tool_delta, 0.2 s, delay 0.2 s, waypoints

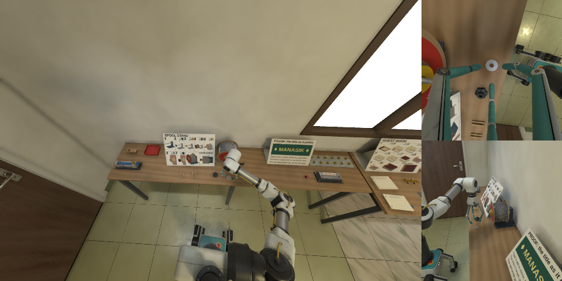R 144 1057 463, 0 100 1, -39 1 -92, 57, tips 0 -35 200, 31 18 199, -30 17 200. Base. Camera 1905, 0 79 61, 100 0 0

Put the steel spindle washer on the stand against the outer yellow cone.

R501500509501499500501t500500500i500500500m500500500 B500500500
